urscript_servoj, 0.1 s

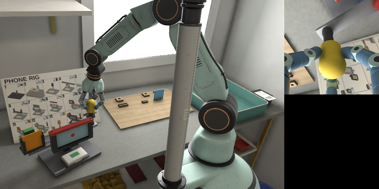R joints -38 26 105 -10 36 -1, 421 312 199, 16 6 -98, 68 72 16, 33, tips 0 -25 146, 21 13 146, -21 12 146. Torso joints 308. Base. Camera -469 579 772, 75 -45 -48, -47 -88 8
servoj([-0.6579, 0.4484, 1.8280, -0.1805, 0.6307, -0.0187])
rq_move(195)
set_thumb([0.000, -0.025, 0.146])
set_index([0.021, 0.013, 0.146])
set_middle([-0.021, 0.012, 0.146])
set_torso([0.308])
set_base([0.000, 0.000, 0.0000])

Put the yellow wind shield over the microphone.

servoj([-0.6569, 0.4621, 1.8333, -0.1848, 0.6111, -0.0141])
rq_move(222)
set_thumb([0.000, -0.011, 0.140])
set_index([0.003, 0.001, 0.137])
set_middle([-0.003, 0.002, 0.137])
